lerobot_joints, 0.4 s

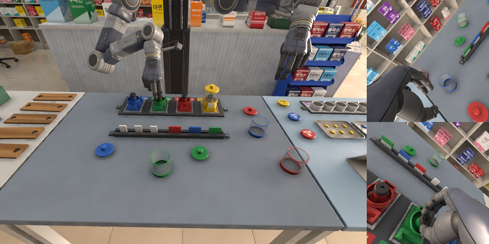R joints 45 34 -102 127 0 -100 64, 354 -60 72, 1 1 -100, 100 3 1, 16, tips 14 32 123, 24 62 124, 6 63 125, -10 43 56, -22 42 51. L joints 95 87 -82 107 96 -62 -10, 425 374 202, 0 0 -100, -93 36 0, 29, tips 15 -25 125, 23 -69 126, 6 -69 125, -10 -40 66, -21 -39 60. Torso joints 566. Base. Camera 982 36 445, -77 1 -64, 0 100 2
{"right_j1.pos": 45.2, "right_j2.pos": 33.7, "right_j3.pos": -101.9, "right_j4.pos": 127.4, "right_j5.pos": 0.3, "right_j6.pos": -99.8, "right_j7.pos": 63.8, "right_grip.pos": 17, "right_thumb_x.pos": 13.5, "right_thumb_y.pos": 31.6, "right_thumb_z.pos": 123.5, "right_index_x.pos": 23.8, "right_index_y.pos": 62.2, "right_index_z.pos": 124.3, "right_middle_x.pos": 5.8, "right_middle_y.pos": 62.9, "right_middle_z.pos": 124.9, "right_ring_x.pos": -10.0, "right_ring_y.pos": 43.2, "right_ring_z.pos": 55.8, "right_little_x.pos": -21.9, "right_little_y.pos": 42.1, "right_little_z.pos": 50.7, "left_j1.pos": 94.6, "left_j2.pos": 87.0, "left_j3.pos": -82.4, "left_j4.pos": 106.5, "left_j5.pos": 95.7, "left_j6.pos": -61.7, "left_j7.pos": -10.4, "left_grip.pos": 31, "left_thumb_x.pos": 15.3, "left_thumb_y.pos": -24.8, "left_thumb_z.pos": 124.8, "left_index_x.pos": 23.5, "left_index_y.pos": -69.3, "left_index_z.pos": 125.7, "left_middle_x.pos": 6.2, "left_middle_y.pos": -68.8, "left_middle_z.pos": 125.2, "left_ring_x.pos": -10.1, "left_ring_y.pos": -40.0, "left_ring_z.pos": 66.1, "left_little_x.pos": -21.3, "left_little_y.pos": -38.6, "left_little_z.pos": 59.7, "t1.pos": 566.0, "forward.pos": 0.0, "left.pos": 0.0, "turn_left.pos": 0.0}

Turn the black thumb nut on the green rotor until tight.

{"right_j1.pos": 44.1, "right_j2.pos": 33.6, "right_j3.pos": -100.6, "right_j4.pos": 127.4, "right_j5.pos": 0.4, "right_j6.pos": -101.2, "right_j7.pos": 63.5, "right_grip.pos": 18, "right_thumb_x.pos": 13.3, "right_thumb_y.pos": 29.7, "right_thumb_z.pos": 123.6, "right_index_x.pos": 24.0, "right_index_y.pos": 63.8, "right_index_z.pos": 124.6, "right_middle_x.pos": 5.4, "right_middle_y.pos": 64.6, "right_middle_z.pos": 125.0, "right_ring_x.pos": -10.1, "right_ring_y.pos": 43.5, "right_ring_z.pos": 55.6, "right_little_x.pos": -21.5, "right_little_y.pos": 42.1, "right_little_z.pos": 50.6, "left_j1.pos": 94.6, "left_j2.pos": 87.0, "left_j3.pos": -82.4, "left_j4.pos": 106.5, "left_j5.pos": 95.7, "left_j6.pos": -61.7, "left_j7.pos": -10.4, "left_grip.pos": 30, "left_thumb_x.pos": 15.5, "left_thumb_y.pos": -24.6, "left_thumb_z.pos": 124.6, "left_index_x.pos": 23.5, "left_index_y.pos": -69.4, "left_index_z.pos": 125.7, "left_middle_x.pos": 6.2, "left_middle_y.pos": -68.4, "left_middle_z.pos": 125.2, "left_ring_x.pos": -10.2, "left_ring_y.pos": -40.1, "left_ring_z.pos": 65.5, "left_little_x.pos": -20.9, "left_little_y.pos": -38.7, "left_little_z.pos": 59.4, "t1.pos": 565.9, "forward.pos": -0.3, "left.pos": 0.1, "turn_left.pos": 0.0}
